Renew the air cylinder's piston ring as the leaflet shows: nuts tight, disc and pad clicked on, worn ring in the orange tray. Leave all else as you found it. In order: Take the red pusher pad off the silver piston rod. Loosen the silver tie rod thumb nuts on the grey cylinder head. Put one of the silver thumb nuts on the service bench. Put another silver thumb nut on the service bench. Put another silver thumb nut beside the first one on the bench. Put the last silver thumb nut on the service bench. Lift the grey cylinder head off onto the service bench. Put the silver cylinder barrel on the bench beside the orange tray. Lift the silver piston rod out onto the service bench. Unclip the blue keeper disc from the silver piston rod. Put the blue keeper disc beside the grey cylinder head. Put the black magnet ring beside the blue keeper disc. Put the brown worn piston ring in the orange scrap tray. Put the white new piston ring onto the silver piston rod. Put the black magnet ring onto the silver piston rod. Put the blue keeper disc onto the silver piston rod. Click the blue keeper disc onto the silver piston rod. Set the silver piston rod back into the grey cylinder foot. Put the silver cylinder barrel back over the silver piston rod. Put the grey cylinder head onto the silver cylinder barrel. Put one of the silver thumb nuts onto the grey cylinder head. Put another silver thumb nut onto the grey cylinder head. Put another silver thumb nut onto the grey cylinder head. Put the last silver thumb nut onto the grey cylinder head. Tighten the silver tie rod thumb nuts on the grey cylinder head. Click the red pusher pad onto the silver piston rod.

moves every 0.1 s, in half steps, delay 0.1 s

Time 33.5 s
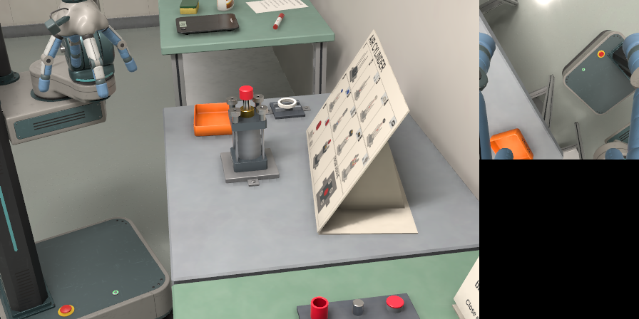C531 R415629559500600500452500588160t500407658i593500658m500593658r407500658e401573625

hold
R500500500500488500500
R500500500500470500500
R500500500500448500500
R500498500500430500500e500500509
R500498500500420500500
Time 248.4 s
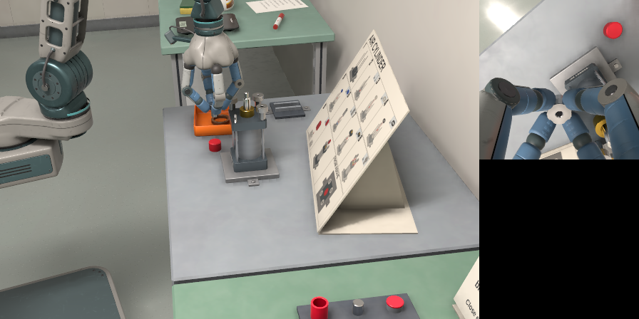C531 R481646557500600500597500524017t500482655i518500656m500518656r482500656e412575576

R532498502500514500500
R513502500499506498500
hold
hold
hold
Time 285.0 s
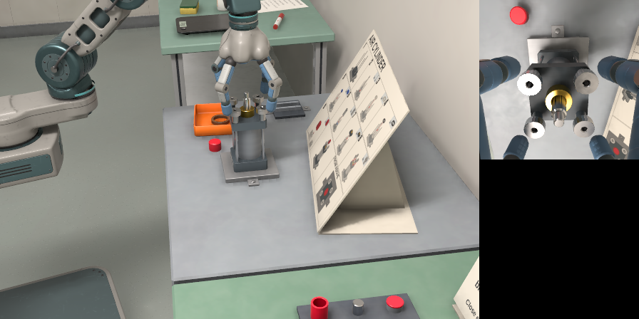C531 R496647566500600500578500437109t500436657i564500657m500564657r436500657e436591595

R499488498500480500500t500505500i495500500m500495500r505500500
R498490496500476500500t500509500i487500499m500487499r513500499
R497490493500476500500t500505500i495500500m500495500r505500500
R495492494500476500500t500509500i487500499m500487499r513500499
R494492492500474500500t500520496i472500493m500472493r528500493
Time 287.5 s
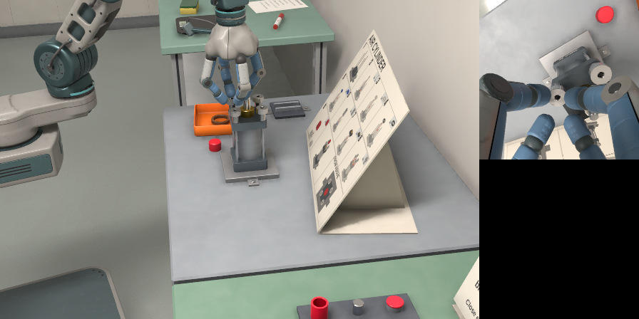C531 R490644558500600500593500537028t500474656i522500656m500521656r479500655e430589593

R498526501t500502501i500500502m500500502r500500502
R499512498t500509501i498500501m500498501r502500501
hold
Rt500504500i495500500m500495500r504500500
Rt500500499r504500500
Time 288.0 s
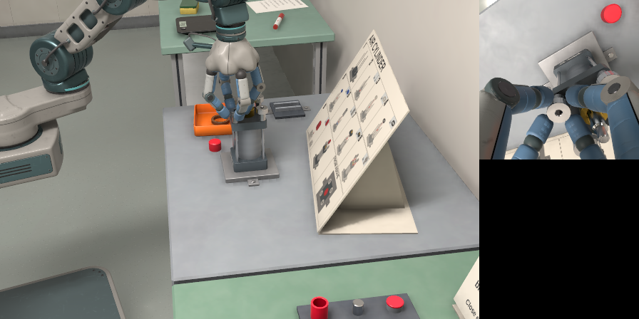C531 R490651558500600500593500537023t500480658i523500657m500522657r478500657e431595595

Rt500499499i495500500m500495500r504500500
R501500502500498500500t500507498i494500497m500494497r506500497
Rt500516493i481500489m500481489r519500489
Rt500523487i470500480m500470480r531500480
R501500502500502500500t500522487m500469480r531500480
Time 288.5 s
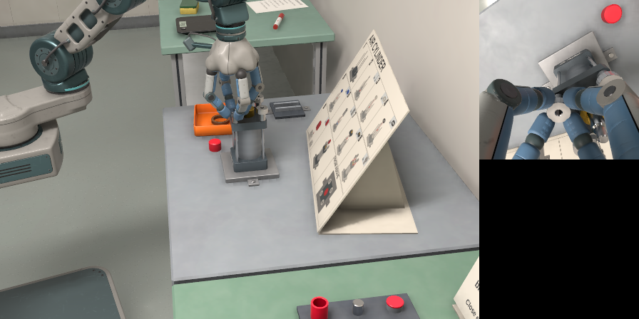C531 R490651558500600500593500538019t500481657i519500657m500520657r480500657e431595595

R501500502500504500500t500521488i473500482m500471481r529500481
R501500502500504500500i472500482
R501500502500506500500i472500481m500470480r530500480
R501500502500514500500t500521488i471500481
R501500502500524500500
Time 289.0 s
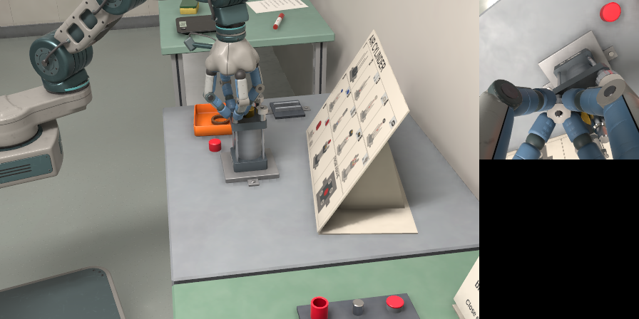C531 R490651558500600500594500534017t500483657i518500656m500519657r481500656e431595595

R501498502500532500500
R501498502500538500500
R501500502500540500500
R501498502500538500500
R501498502500528500500
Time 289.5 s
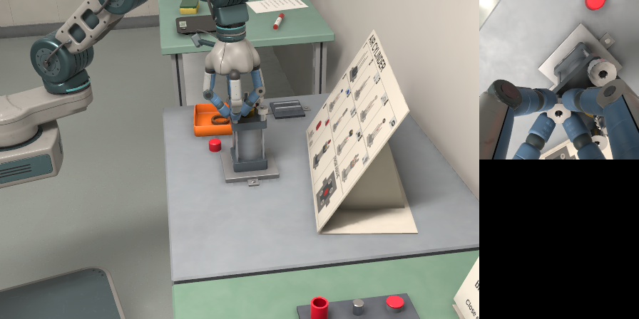C531 R490651558500600500600500507016t500483657i517500656m500518656r481500656e432595595

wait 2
R500498500t500516491i478499487m500476486r524499486
R500496500t500506497i492500496m500492496r508500496
Rt500499500i501500500m500501500r499500500
R500494500
R500494500t500498500i502500500m500502500r498500500
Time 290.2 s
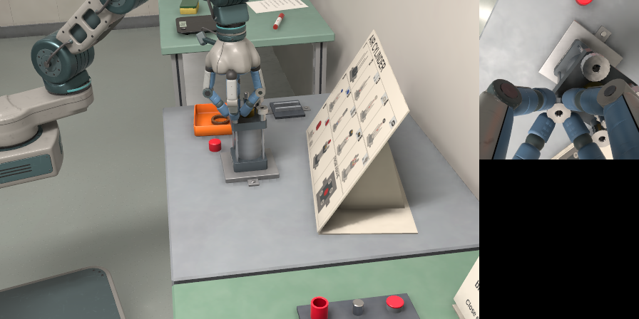C531 R490651558500600500600500495019t500481657i518500656m500519657r480500657e433594595

R500492500t500496500i504500500m500504500r496500500
R500482500t500493500i507500500m500507500r493500500
R499470498m500505500
R501460497502494499500r497500500
R503456501502486499500
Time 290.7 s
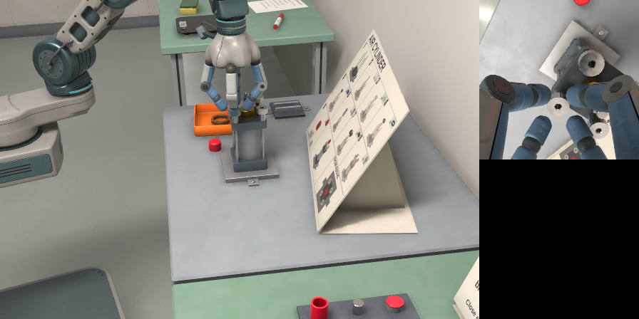C531 R490647558500600499600500494032t500474657i525500657m500526657r474500657e432590594

R513460518500476500500i501500501m500501501
R527466533500470500500r500500501
R542476551502466499500e491480444
R550484562502464499500e507500446
R545492556502466499500e524514471
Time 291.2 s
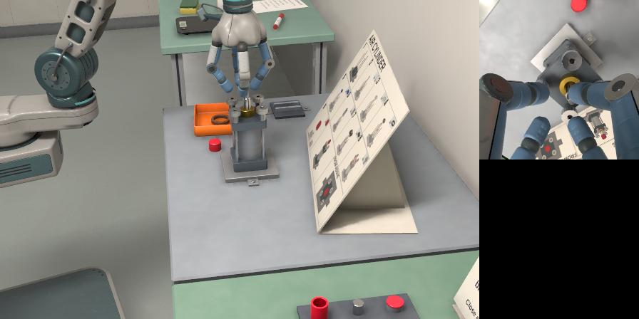C531 R495639564500600499599500516035t500473657i527500657m500527658r473500658e427581585

R540494545500472500500e536522496
R527510529500482500500
R512528512500490500500
R504546503
R500556500499498498500
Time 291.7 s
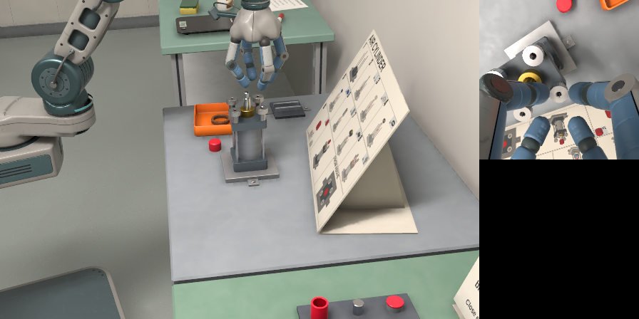C531 R502642574499600500593500537035t500473657i527500658m500527658r473500658e431584582

R500544500
R499524498t500504500i495500500m500494500r506500500
R499510498t500510500
Rt500507501i495500500m500494500r506500500
R500502500t500505500i495500500m500494500r506500500
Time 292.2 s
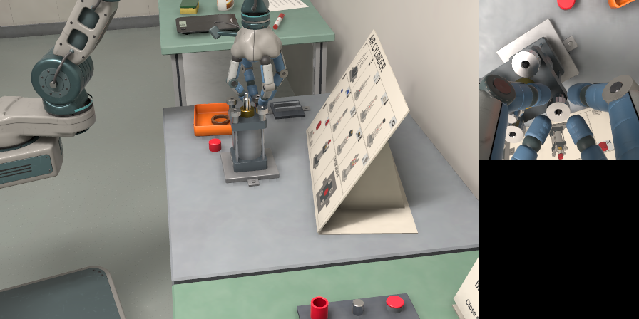C531 R502651574500600500593500538028t500477657i524500658m500524658r476500658e430584582

Rt500499500i495500500m500495500r505500500
Rt500505497i494500497m500493497r506500497
Rt500514493i483500491m500482490r518500490
Rt500521489i474500484m500473483r527500483
R501500502t500515492i481500489m500480488r521500488
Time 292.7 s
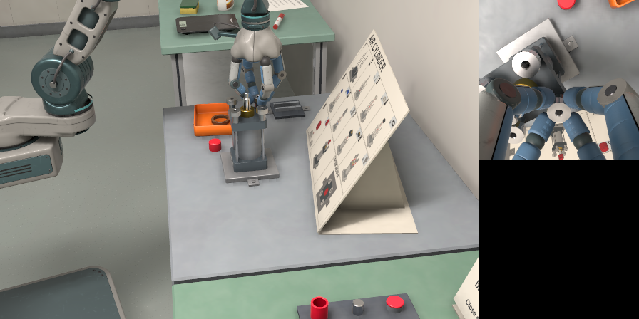C531 R502651574500600500593500538019t500481657i519500657m500519658r481500657e430583582

Rt500518491i476500486m500475485r525500485
R501498502500502500500t500521489i472500483m500471482r529500482
R501496502500504500500t500523487i470500480m500468479r532500479
R501496502500506500500
R501496502500510500500
R501496502500520500500
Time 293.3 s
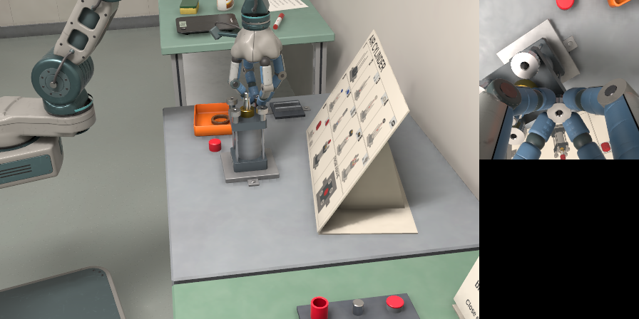C531 R502651574500600500594500535018t500481657i519500656m500519657r481500657e431584582

R501496502500530500500
R501496502502536499500
R501496502502540499500
R501496502499538498500
R501496502499534498500
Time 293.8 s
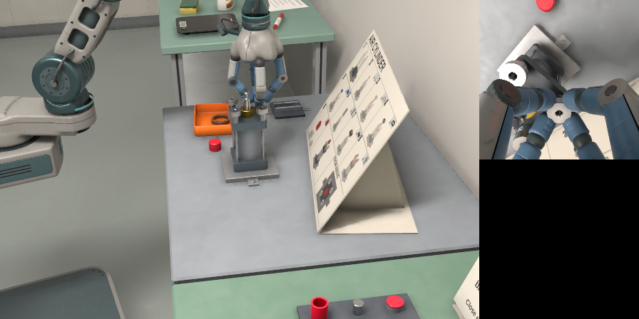C531 R502651574500600500600500507017t500482657i518500656m500518657r482500657e431584582

R501496502500522500500t500521488i472499482m500470480r531499480
hold
hold
R500500500500500500500
hold
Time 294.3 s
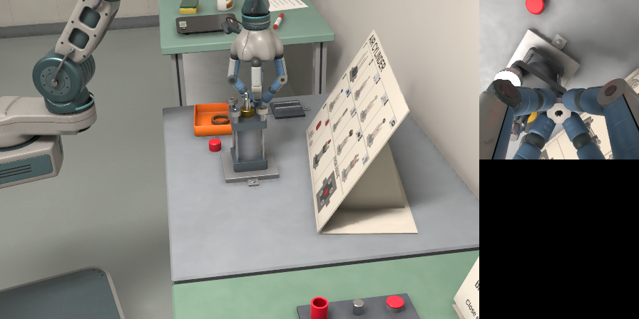C531 R502651574500600500600500495017t500482657i518500656m500518657r482500657e431584583

hold
Ri472499482r531499479
Rt500519490i475499485m500472482r528499482
R500498500500500500500t500509496i488499494m500487493r513499493
R501496502t500499500i501500500m500501500r499500500
R501496502500498500500t500497500i503500500m500503500r497500500
R500498500499494498500t500496500i504500500m500504500r496500500
R500498500500482500500t500494500i507500500m500507500r494500500
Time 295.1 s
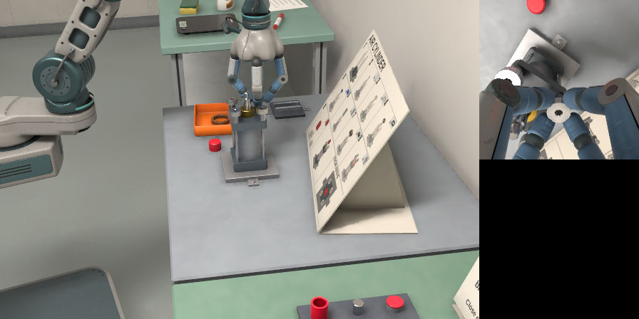C531 R502651574499600500600501497021t500480657i520500656m500520657r479500657e431584583

R500498500500470500500t500494500i506500501r494500500
R500500500500462500500r496500500
R500500500500458500500t500502500i500500501m500498500r502500500
R500500500500462500500t500510500i491500500m500496500r505500500
R500502500500472500500t500504500i498500500m500497500r503500500
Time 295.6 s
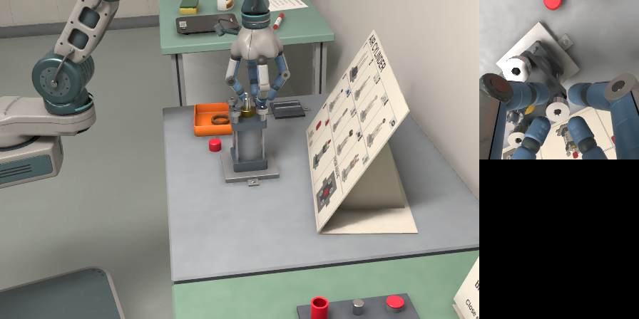C531 R502651574500600500597500524033t500474657i526500657m500526657r474500657e431584582

R500500500500484500500t500509496i484500493m500483493r517500493
R500500500500498500500t500519488i470500481m500468481r532500481
R500500500500506500500t500529479i458500466m500456465r544500465
R500498500500508500500t500529480i459500466m500459467
R499498498500514500500t500528481i460500468m500460468
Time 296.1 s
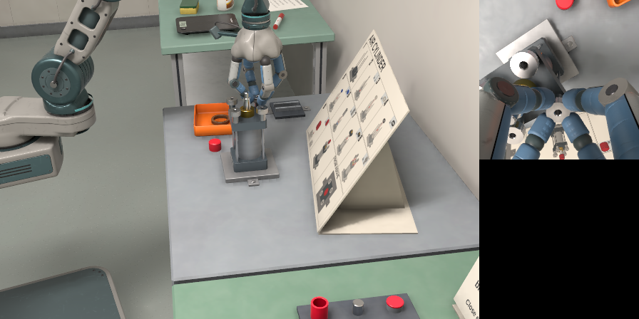C531 R502651574500600500594500535018t500481655i518500655m500517655r481500656e431584582

R499498498500522500500m500461468
R499498498500530500500r542500466
R499498498500534500500
R499498498500534500500
R499498498502530499500
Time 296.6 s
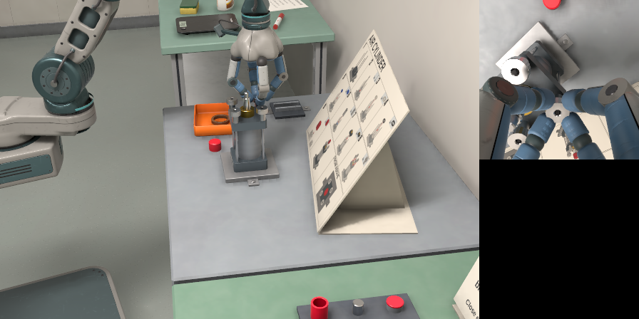C531 R503651574500600499599500517017t500481655i517500655m500517655r481500656e431584583

R499498498502520499500
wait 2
R499496498
Rt500520488i470499480m500471480r532499478
R499494498t500507496i489500494m500489494r512500494
R497492499t500499500i501500500m500501500r499500500
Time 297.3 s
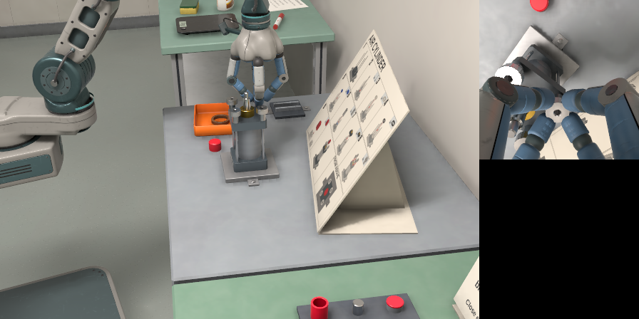C531 R503651574500600500600500503018t500480655i517500655m500517655r481500656e431584583

R497492499t500498500i503500500m500503500r497500500
R498490501t500498500
R500482500i500500499
R500474500t500501500
R500466500501496502500t500499501i502500501m500503501r498500501
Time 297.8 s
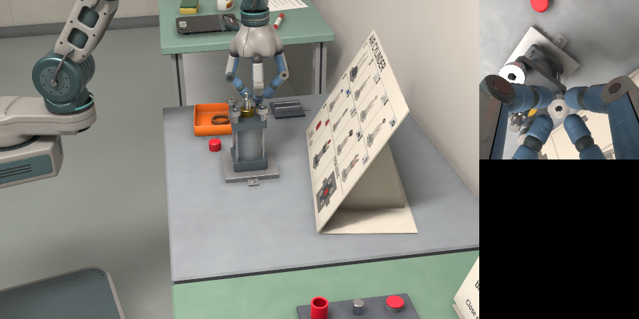C531 R502649574501600500600499502024t500477655i521500655m500520655r478500656e430583583

R499462498501488502500t500497501i505500502m500505502r497500501
R503460488500480500500t500496501m500505502r496500501
R504462471500472500500t500497501i504500501m500504501
R505474451500468500500t500498501i503500501m500503501
R507490437500468500500
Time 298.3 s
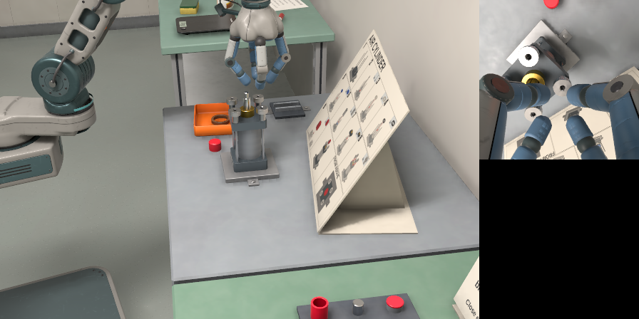C531 R503639571500600500599500516031t500474657i525500657m500525657r474500657e432585580

R509504445500474500500
R507514463500480500500
R504524485500488500500
R500534496500494500500
R498546501
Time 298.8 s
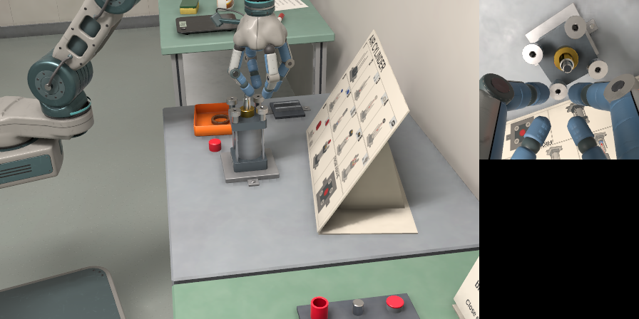C531 R504640559500600500593500536034t500473657i526500657m500526657r474500657e435587574

R500550500
R500538500
R500522500t500506500i495500500m500495500r505500500
R500510500t500510500r509500500
Rt500505500m500495500r504500500
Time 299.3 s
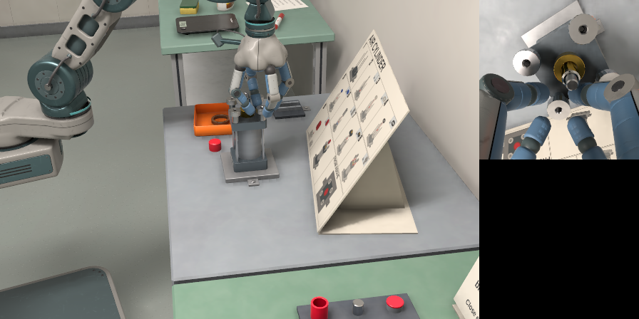C531 R504650559500600500593500537033t500474657i526500657m500526657r474500657e433587574

Rt500505500i495500500m500495500r504500500
Rt500500499i495500500m500495500r499500500
Rt500502500i499500500m500499500r501500500
Rt500513494i483500491m500482491r519500491
Rt500522488i471500482m500471481r531500481
Rt500519489i475500484m500474484r527500484
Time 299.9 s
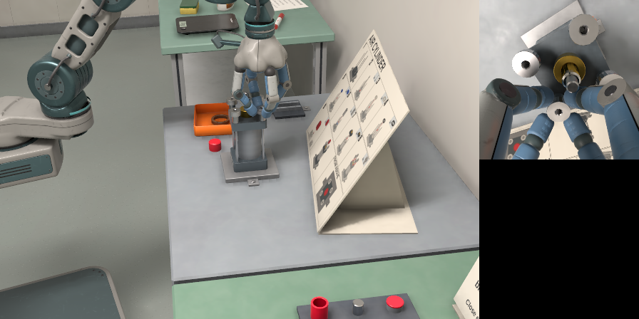C531 R504651559500600500593500537021t500480658i520500657m500520658r480500657e433587574

R500500500500502500500i476500485r525500485
R500500500500506500500t500519490i474500484m500473484r527500484
R500500500500508500500t500521488i471500481m500470480r530500480
R500500500500516500500t500523487i468500479m500467478r533500478
R500500500500530500500
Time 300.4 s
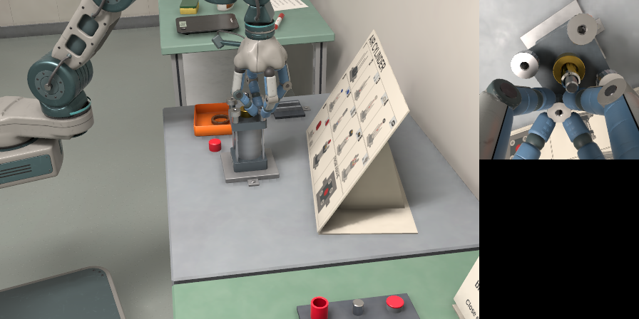C531 R504651559500600500594500534018t500481657i519500656m500519657r481500657e433586574

R500500500500542500500
R500500500500548500500
R500500500500546500500
R501500502500542500500
R501500502500530500500t500520488i470500480m500469479r530500480
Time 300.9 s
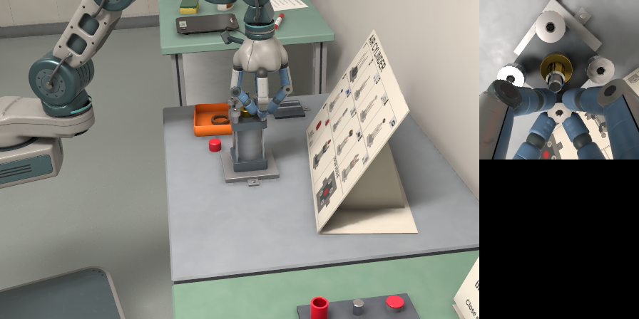C531 R504651559500600500600500500016t500483656i518500656m500518657r482500656e434586575

hold
R500500500500504500500i471500481m500470480
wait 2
R500498500t500511494i484500491m500483491r517500491
Rt500499500i499500500m500499500r499500500
R500496500t500498500i502500500m500502500r498500500
R500494500t500499500i501500500m500501500r499500500
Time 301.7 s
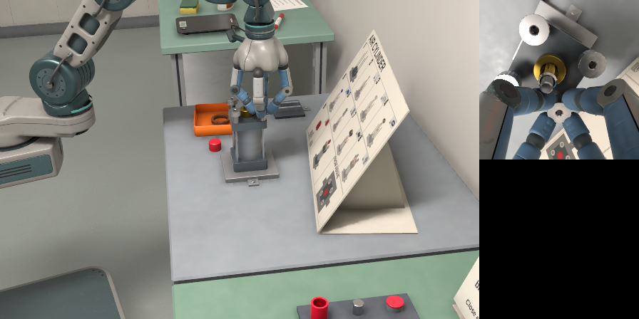C531 R504651559500600500599500488018t500482657i518500656m500519657r481500657e434587576

Rt500498499i502500499m500502499r499500499
R500494500500502500500t500496500i504500500m500504500r496500500
R500484500t500494500i506500500m500506500r494500500
R500472500t500495501i505500501
R500466500500494500500
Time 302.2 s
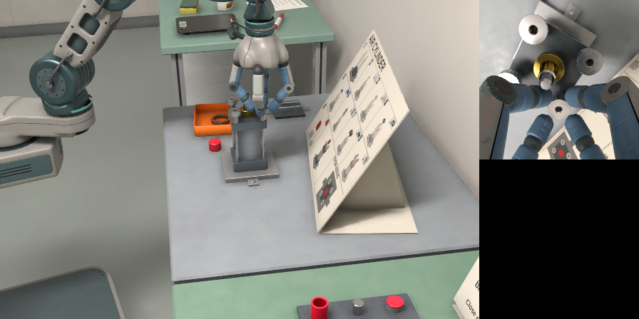C531 R504649559500600500599500486028t500476657i523500657m500523657r477500657e434587576

R496464502500486500500i502500501
R490464507500478500500
R480464514500472500500
R465472528500468500500
R451484537501464502500
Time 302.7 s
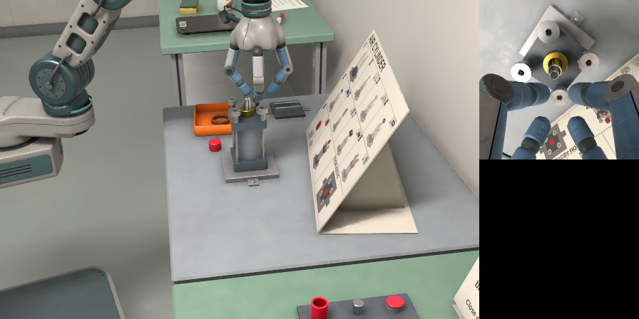C531 R502639561501600500600499501034t500474657i526500658m500526657r473500657e432585576

R446492544501464502500
R447500541501466502500
R458508532500472500500
R472514520498480501500
R486524509499486503500
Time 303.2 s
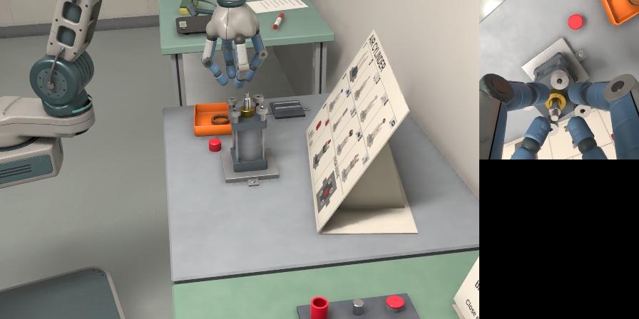C531 R490638571501600500595499531034t500474657i527500658m500526657r473500657e418577581

R497536504501492502500
R499546498
R499550498500500500500
R500540500
R500522500t500505501i495500500m500495501r505500501
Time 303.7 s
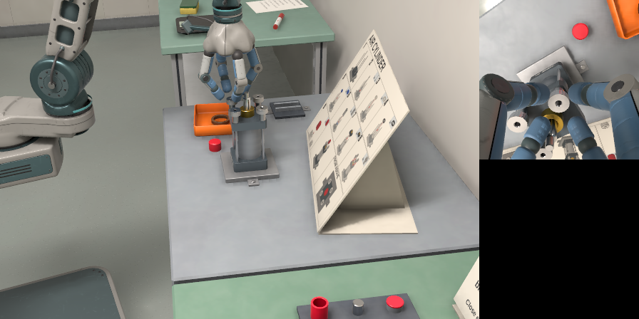C531 R488648572500600500593500538034t500474657i527500658m500526657r473500657e417577581

R498510501t500509501m500491501r510500501
Rt500505500i494500500m500496500r506500500
Rt500505500i494500500m500494500r506500500
Rt500503499i499500499m500498499r502500499
Rt500509496i490500495m500488495r512500495
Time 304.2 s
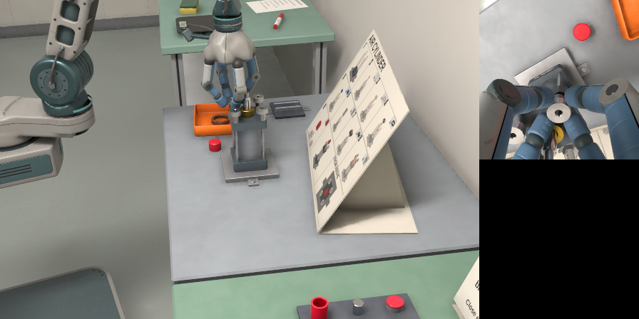C531 R488651572500600500593500538022t500480658i521500658m500521658r479500658e417577581

Rt500515492i482500490m500480489r521500489
Rt500512494i486500493m500484491r517500491
R501498502500502500500t500510495i488500494m500485492r515500492
R501498502500504500500t500511495i487500494m500484492r517500492
R501498502500506500500t500512494i487500493r517500491
R501498502500508500500t500514493i484500491m500481490r520500489
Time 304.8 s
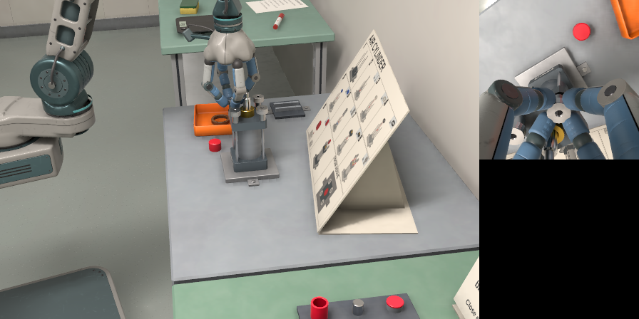C531 R488651572500600500593500536018t500482657i518500656m500518657r481500658e417577581

R501498502500516500500t500515492i482500490m500479488r522500487
R501498502500530500500t500516492i481500490m500478488r523500487
R501498502500540500500i481500489m500477487
R501498502500546500500i480500489r524500487
R501498502499548498500
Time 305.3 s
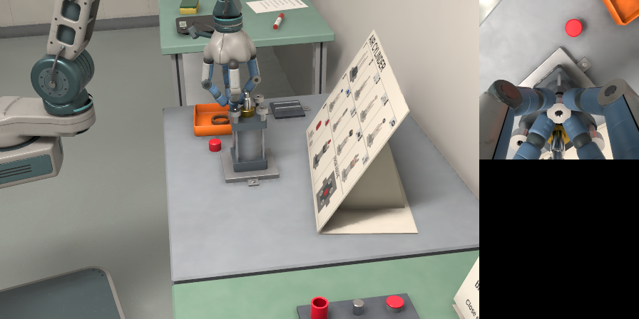C531 R488651572500600500599500513017t500482657i518500656m500518657r482500657e417577582

R501498502499544498500
R501498502500532500500
hold
hold
hold
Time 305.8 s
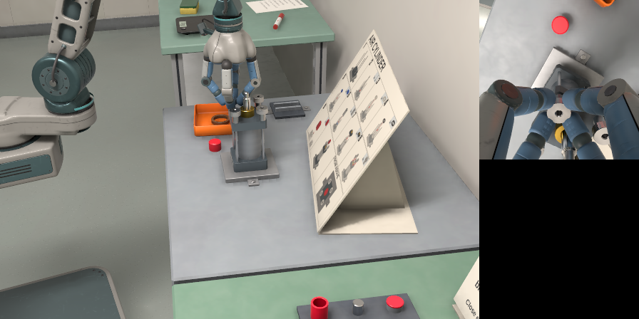C531 R488651572500600500599500487017t500482657i518500656m500518657r481500658e417577584

R501496502t500508496i490500495m500488494r512500494
Rt500499500i501500500m500499500r501500500
R501494502t500498500i502500500m500502500r498500500
Rt500499500i501500500m500501500r499500500
R500494500t500499499i502500499m500502499r498500499
R500492500t500496500i504500500m500504500r496500499
R500482500t500493500i507500501m500506500r494500499
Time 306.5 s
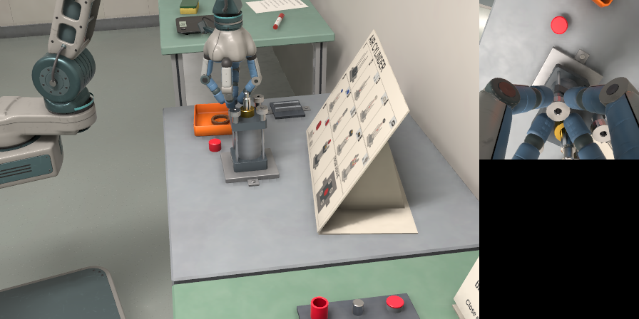C531 R488650572500600500599500487023t500478658i521500656m500521657r478500658e417577584

R498472501t500494500i505500501m500506500
R493472508500502500500t500497500i504500501m500504500
R484478521t500499500i503500501m500503500r498500500
R467488543500504500500
R455500558500506500500t500498500i503500500m500502500r498500500
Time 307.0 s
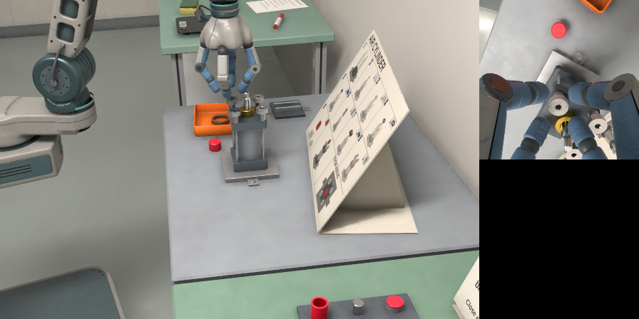C531 R486644575500600500599500485036t500472658i527500657m500527657r472500657e415576585

R455532558500506500500m500502500
R463564547501508502500t500498500i502500500m500502500r498500500
R477588531501508502500
R486598518500508500500t500498500i502500500m500502500r498500500
R492602511500506500500
